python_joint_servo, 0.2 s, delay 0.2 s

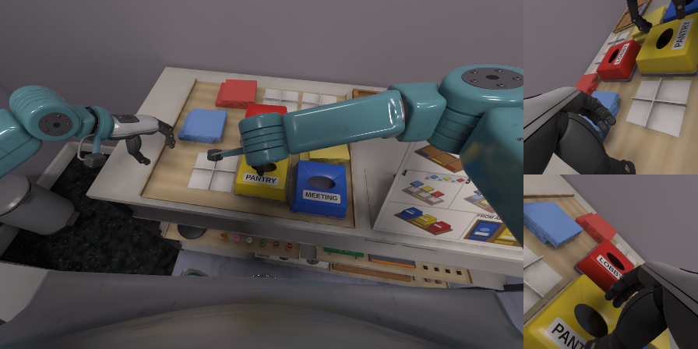R joints 85 10 -101 109 41 -93 107, 432 13 121, -1 0 -100, 100 -9 -1, 59, tips 14 7 124, 21 81 126, 4 80 126. L joints 28 65 -31 119 66 -59 2, 439 278 125, 0 0 -100, -79 61 0, 56, tips 15 -12 124, 21 -82 125, 4 -82 125. Torso joints 345. Base. Camera 123 3 565, 51 2 -86, 4 -100 0
right.servo_j([1.482, 0.183, -1.755, 1.902, 0.710, -1.618, 1.874])
right.gripper.move(0.059)
right.move_thumb(0.014, 0.007, 0.124)
right.move_index(0.021, 0.081, 0.126)
right.move_middle(0.004, 0.080, 0.126)
left.servo_j([0.494, 1.137, -0.542, 2.073, 1.149, -1.024, 0.029])
left.gripper.move(0.056)
left.move_thumb(0.015, -0.012, 0.124)
left.move_index(0.021, -0.082, 0.125)
left.move_middle(0.004, -0.082, 0.125)
torso.move(0.345)
base.move(0.000, 0.000, 0.000)

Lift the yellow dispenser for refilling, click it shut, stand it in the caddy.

right.servo_j([1.480, 0.181, -1.757, 1.903, 0.702, -1.623, 1.883])
right.move_thumb(0.015, 0.006, 0.124)
right.move_index(0.021, 0.080, 0.126)
left.servo_j([0.504, 1.134, -0.550, 2.049, 1.201, -1.018, -0.060])
left.move_thumb(0.015, -0.011, 0.124)
left.move_index(0.021, -0.082, 0.126)
